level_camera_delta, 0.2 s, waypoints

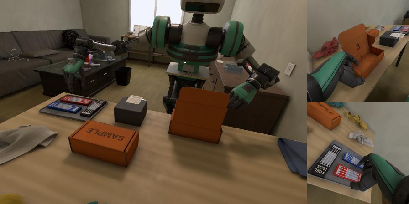R -354 323 720, 1 100 1, -35 1 -94, 40, tips 15 9 124, 15 84 125, 6 43 74, -10 41 66, -21 39 60. L 315 299 569, -41 90 16, 64 16 75, 27, tips 15 -18 125, 15 -76 126, 6 -43 74, -10 -40 66, -21 -39 60. Base. Camera 412, 4 46 88, 100 -8 0

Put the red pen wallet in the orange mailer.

R500500500500500500501t500500500i500500500m500500501r500500500l500500500 L511501492509484506501t500500500i500500500m500500499r500500500l500500500
